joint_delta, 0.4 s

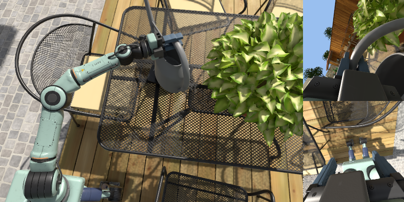R joints -46 24 5 55 -24 109 43, 297 16 1103, 0 0 -100, 0 -100 0, 94. L joints -80 -50 -86 59 -155 -12 13, 363 770 1063, 91 41 3, 13 -21 -97, 23. Torso joints 201. Camera 333 284 1696, -6 33 -94, 99 14 -1

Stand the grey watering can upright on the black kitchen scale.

R501498500504501498500500 L497490486502554481440477
